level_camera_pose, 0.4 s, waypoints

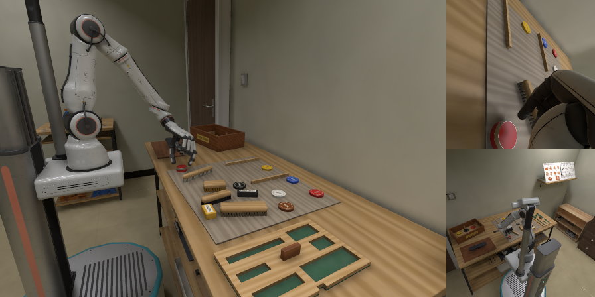R -198 385 1042, -6 94 -35, 98 0 -17, 37, tips 22 26 177, 22 107 178, 9 62 105, -14 57 94, -30 56 84. Base. Camera 440, 0 29 96, 100 -1 0
R450596511494594465598500483037t500500500i500500500m500500500r500500500l500500500 B500500500

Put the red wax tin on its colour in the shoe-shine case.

R450602511
